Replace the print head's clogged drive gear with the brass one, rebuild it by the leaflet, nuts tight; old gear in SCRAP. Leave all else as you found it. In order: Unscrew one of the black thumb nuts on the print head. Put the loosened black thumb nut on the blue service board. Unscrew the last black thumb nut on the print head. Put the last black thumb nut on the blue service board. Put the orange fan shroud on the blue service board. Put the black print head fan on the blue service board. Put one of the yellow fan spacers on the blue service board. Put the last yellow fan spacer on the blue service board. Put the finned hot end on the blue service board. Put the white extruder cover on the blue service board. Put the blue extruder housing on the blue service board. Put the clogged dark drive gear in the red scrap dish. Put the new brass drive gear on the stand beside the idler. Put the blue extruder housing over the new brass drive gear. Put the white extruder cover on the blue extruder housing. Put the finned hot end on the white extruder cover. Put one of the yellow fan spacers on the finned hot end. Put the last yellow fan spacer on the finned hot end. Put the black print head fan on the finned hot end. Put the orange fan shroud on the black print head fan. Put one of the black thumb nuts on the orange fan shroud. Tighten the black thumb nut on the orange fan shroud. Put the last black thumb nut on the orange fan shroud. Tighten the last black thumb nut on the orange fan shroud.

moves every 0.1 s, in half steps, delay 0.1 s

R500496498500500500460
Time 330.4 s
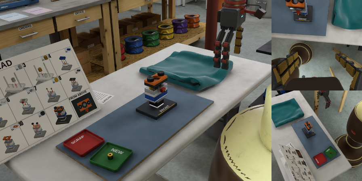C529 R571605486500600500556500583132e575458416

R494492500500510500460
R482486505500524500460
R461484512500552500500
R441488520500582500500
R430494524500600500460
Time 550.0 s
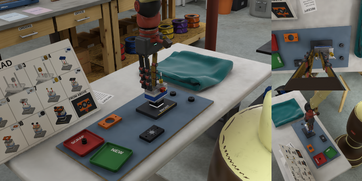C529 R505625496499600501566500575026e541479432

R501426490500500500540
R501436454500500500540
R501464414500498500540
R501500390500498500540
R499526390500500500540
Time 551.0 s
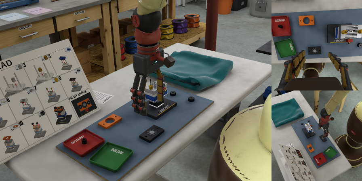C529 R505634461500600501565499576090e537475418

R503568484
R502544494
R502524496
R500508498
hold
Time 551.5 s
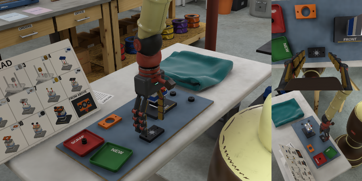C529 R505646459500600501565500576090e533482423

hold
R502498498
R502500498
R502508498
R500518498
R500528498
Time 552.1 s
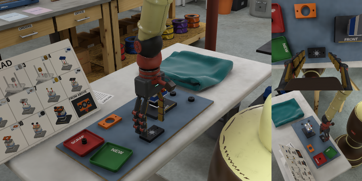C529 R505648459500600501565500576090e532484424

R500530500
R502520498
R502510498
hold
hold
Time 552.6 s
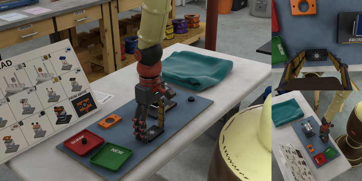C529 R505653459500600501565500576090e530488426

hold
hold
hold
R502498500
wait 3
R500496498500500500482
hold
hold
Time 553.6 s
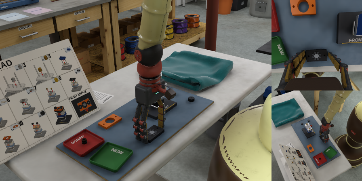C529 R505653459500600501565500576090e530488426

hold
hold
hold
hold
hold
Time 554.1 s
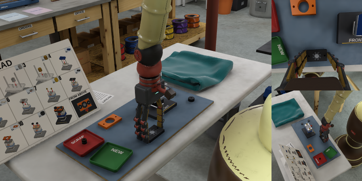C529 R505653459500600501565500576077e530488426

R502494500500500502493
R502490498500500502504
R502478498
R500464498
R500444502
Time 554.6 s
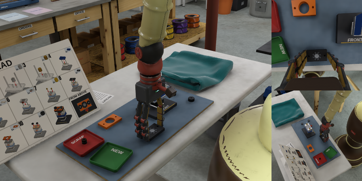C529 R505649460499600501565500576077e532485425

R502422504
R505404516
R506398530
R509404549
R510414569
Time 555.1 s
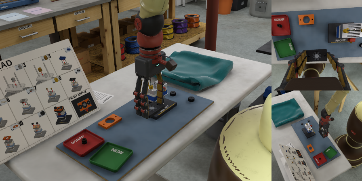C529 R506627466499600501565500576077e541471417

R511428585
R512442595
R514460597
R514476597
R513490587
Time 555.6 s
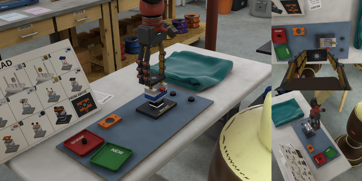C529 R509614490499600500565501576077e545471424

R510500569
R507508547
R505510522
R503508508
hold
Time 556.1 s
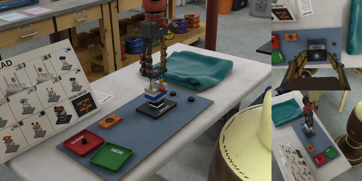C529 R511616501499600500565500576077e545475431

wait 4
R500496496
hold
hold
hold
R498500498
R498502498
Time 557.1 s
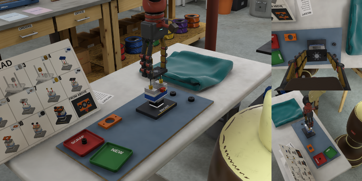C529 R510617501499600501565500576077e545476432

R500504498
R500502498
R500504496
R500504496
hold
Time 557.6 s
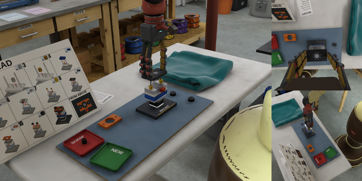C529 R510619501499600500565500576077e544477432

hold
hold
R502506498
R500516498
R500526498
R500524498
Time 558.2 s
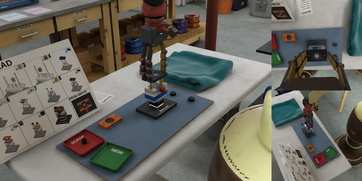C529 R510622501499600500565500576077e543479434

R502518496
R500508498
hold
hold
R500500496500500500513
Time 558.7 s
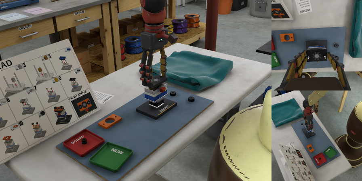C529 R510625502500600501565500576077e543481435

hold
hold
hold
hold
R502494498
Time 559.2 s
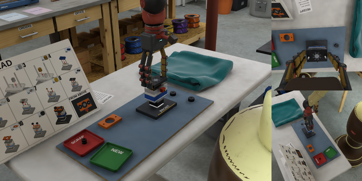C529 R510626501500600501565500576090e543481435

R502492498
R500486498
R500474498
R500452496
R496436494
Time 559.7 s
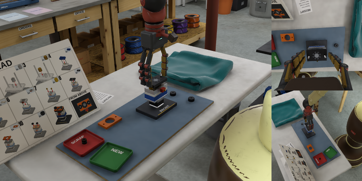C529 R510623501500600501565500576090e544478433

R469442480
R440460466
R417482455
R411494454
R413508452
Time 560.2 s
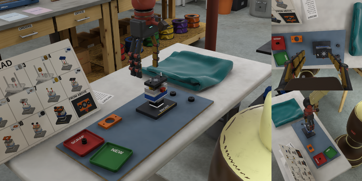C529 R497613495500600501565499576090e538474426

R415518453
R419530453
R421540457
R430554464
R442568468
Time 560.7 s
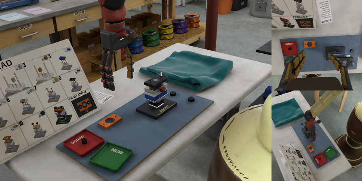C529 R475620484500600501565499576090e525481425

R461576478
R479578487
R494572494
R502562498
R504542500
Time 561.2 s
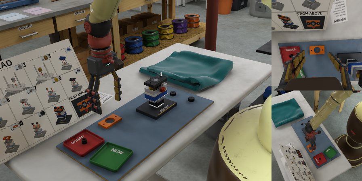C529 R467640480500600500565500576090e516494429

R504526498
R502510500
hold
hold
hold
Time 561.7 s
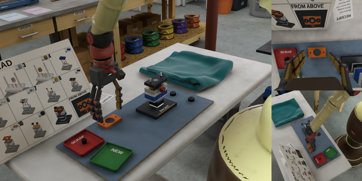C529 R467645480499600501565500576090e515496430

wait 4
R502508500
R502520500
R504530498
R502528500
R502522498
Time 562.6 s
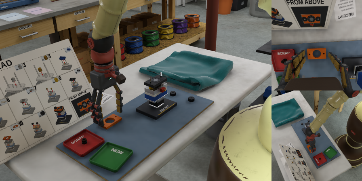C529 R468651480500600500565500576090e514500432

R500510498
R502502498
R502498498
hold
hold
R500496498500500500482
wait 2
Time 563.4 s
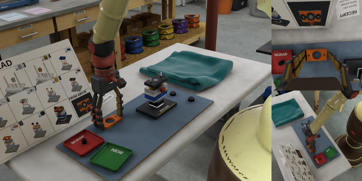C529 R467653480499600501565500576090e513501432

hold
hold
hold
R502498500
hold
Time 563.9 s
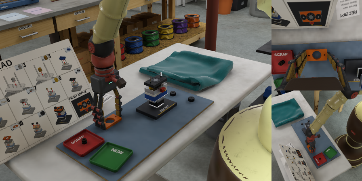C529 R467653480499600501565500576077e513502432

R502496500500500500493
R502488498500500500504
R502478498
R502460498
R502444498
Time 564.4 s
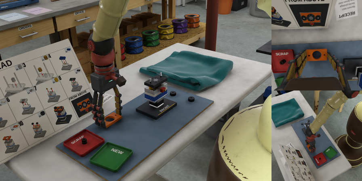C529 R468649480500600501565500576077e515499431

R500434500
R502432498
R510424501
R517412509
R537408518
